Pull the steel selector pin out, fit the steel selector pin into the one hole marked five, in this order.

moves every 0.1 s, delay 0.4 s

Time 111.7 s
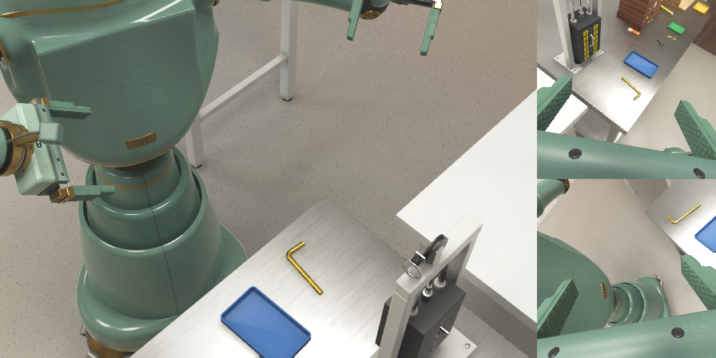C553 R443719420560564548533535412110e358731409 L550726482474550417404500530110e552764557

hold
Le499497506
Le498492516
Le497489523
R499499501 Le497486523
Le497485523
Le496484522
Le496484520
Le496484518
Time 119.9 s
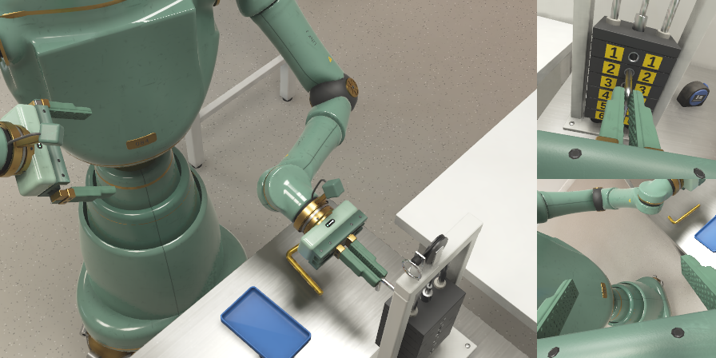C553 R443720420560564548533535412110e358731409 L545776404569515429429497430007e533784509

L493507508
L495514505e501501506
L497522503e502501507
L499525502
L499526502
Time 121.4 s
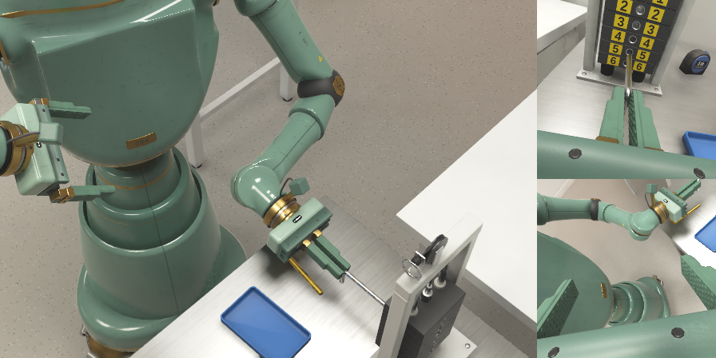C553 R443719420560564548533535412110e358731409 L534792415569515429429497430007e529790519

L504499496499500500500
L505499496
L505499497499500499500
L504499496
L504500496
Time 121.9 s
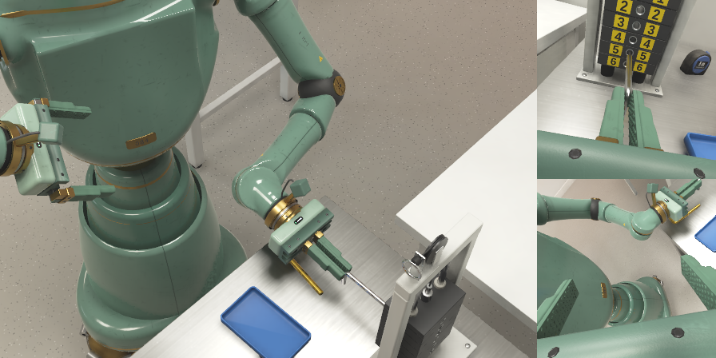C553 R443719420560564548533535412110e358731409 L535792414569515429429498430007e529790518

L504500496
L504499497
L502499498
hold
hold
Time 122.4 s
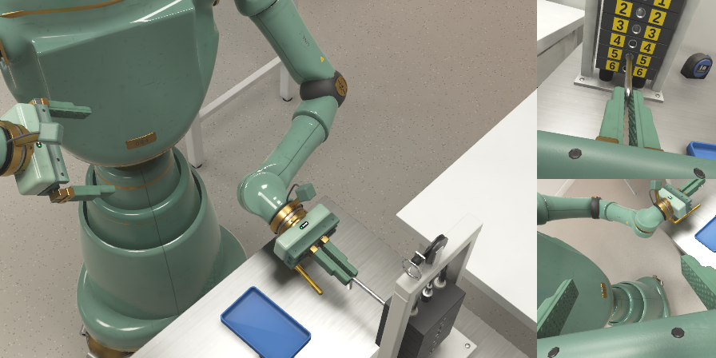C553 R443719420560564548533535412110e358731409 L538792411569514429429497430007e530789517

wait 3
L500499501
hold
hold
L505499496
L510499491
L515499486
L518499483
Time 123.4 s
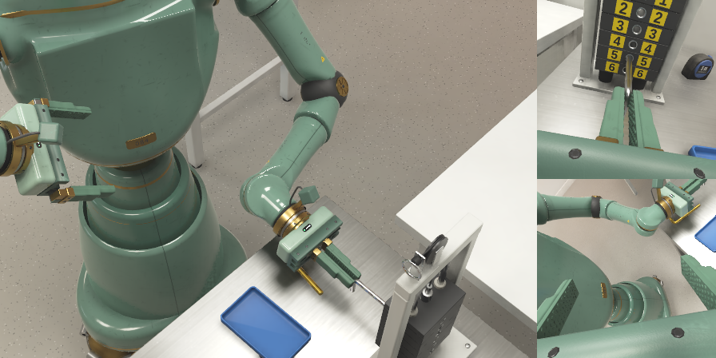C553 R443719420560564548533535412110e358731409 L539792411569514429429497430007e530789516

L520499481
L520499481
L519499482
L517499484
L514499487
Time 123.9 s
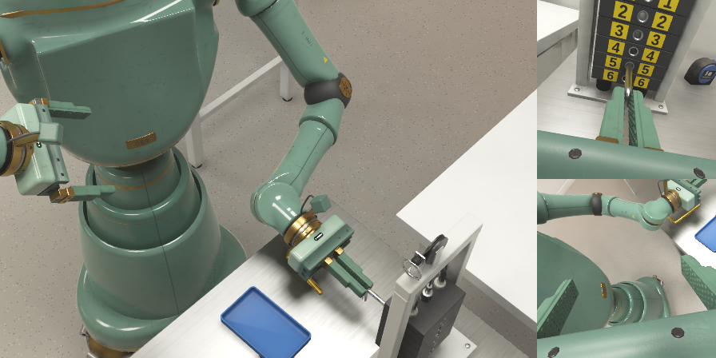C553 R443719420560564548532535412110e358731409 L544792405569514429429497430007e532787513

L511499491
L508499494500499500500
L506499496
L504499498
hold
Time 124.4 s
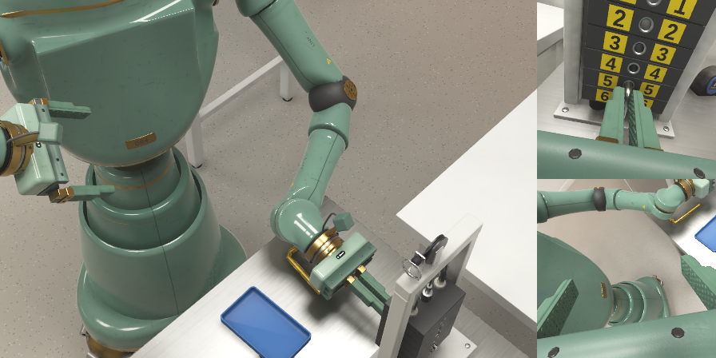C553 R443719420560564548532535412110e358731409 L552792396569514428428497431007e534783506

hold
L502500500
L501500502
L500500502
hold
hold
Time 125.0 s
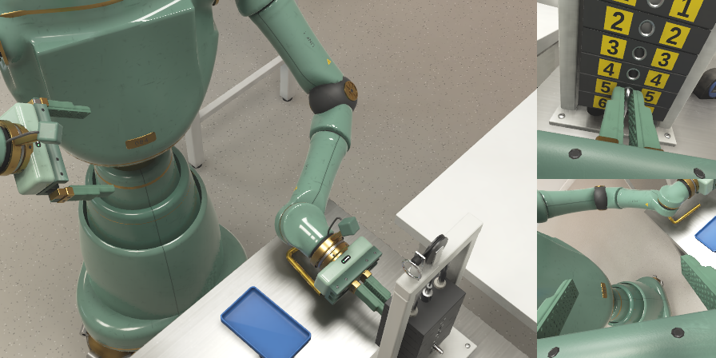C553 R443719420560564548533535412110e358731409 L554792395569514429428497430007e534782505

L500499502500500500515
hold
hold
hold
L497500503500499500533
L492500508
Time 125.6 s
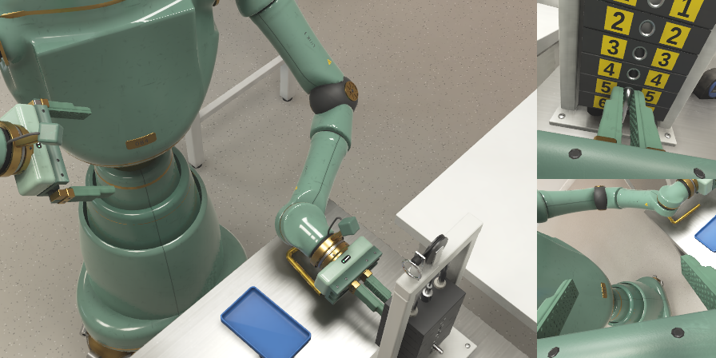C553 R443719420560564548533535412110e358731409 L554792395569514429428497430022e534782505

L485498515501500501536
L477496523504500504500
L473490527507500507525e498508515
L472485528510500510500
L475482525511499511500
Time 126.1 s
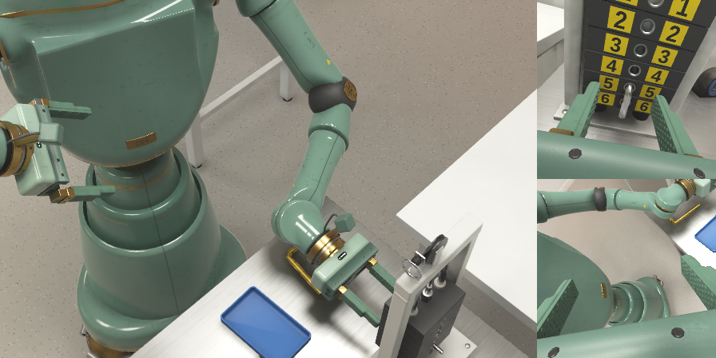C553 R443719420560564548533535412110e358731409 L552792397569514429429497430070e533783506

L478482521511499510500
L484485515508500507500
L489489510506500505500
L495494506503500503500
L498497503
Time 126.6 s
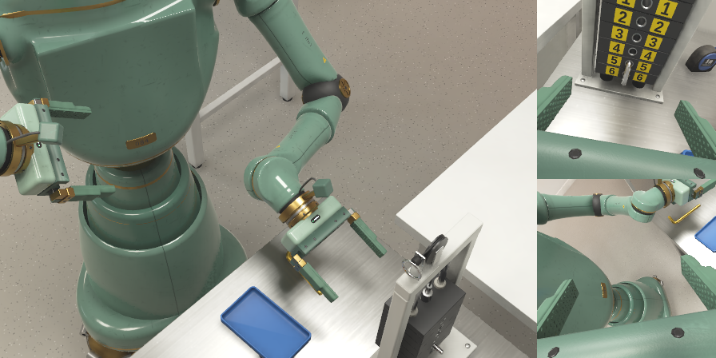C553 R443719420560564548533535412110e358731409 L539786411565534433429497430110e531788512

hold
L500499500
hold
hold
hold
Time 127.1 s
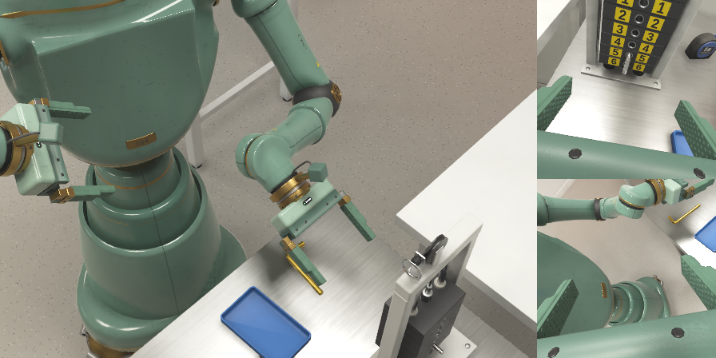C553 R443719420560564548533535412110e358731409 L535782415562543435429498430110e526790511

hold
hold
hold
hold
hold
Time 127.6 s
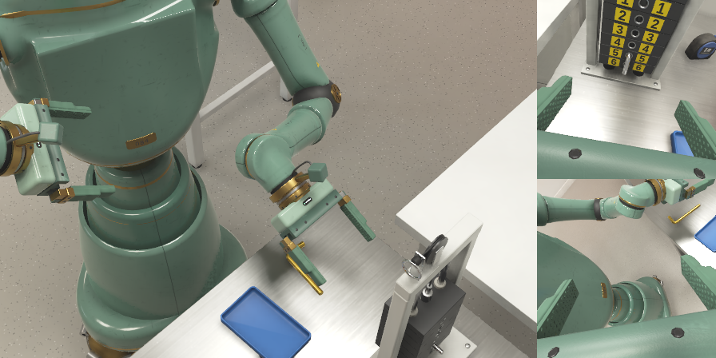C553 R443719420560564548533535412110e358731409 L535782414563543435429498430110e526790511

hold
hold
hold
hold
hold
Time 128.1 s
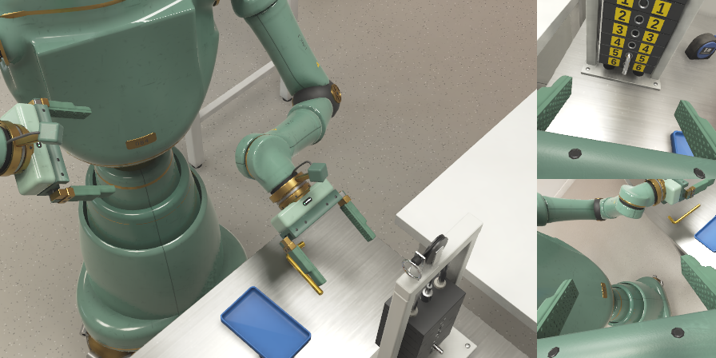C553 R443719420560564548533535412110e358731409 L535782414563543435429498430110e526790511

done
